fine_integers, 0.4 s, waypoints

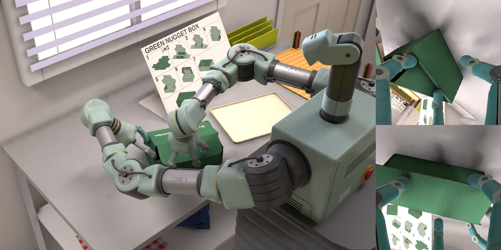R 454 77 119, 34 -34 -88, 75 66 4, 99, tips 0 -57 147, 53 27 147, -48 28 147. L 572 146 81, -25 -53 -81, 35 73 -59, 76, tips 0 46 146, 40 -24 147, -40 -23 147. Base. Camera -382 890 1164, 55 -55 -63, -70 -71 0
45410,7659,11863,11113,24149,-2322,9906,0,-5702,14653,5342,2692,14671,-4811,2814,14701,57161,14569,8109,-6299,-27990,9135,7633,0,4610,14647,3983,-2351,14659,-3989,-2320,14670,0,0,0

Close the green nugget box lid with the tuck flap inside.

46123,7332,12051,11047,23791,-2251,8397,0,-5633,14666,4448,2903,14543,-4836,2838,14700,57084,14614,7113,-6264,-28083,8857,7324,0,4623,14647,3887,-1553,14670,-4133,-1778,14651,9,2,-2
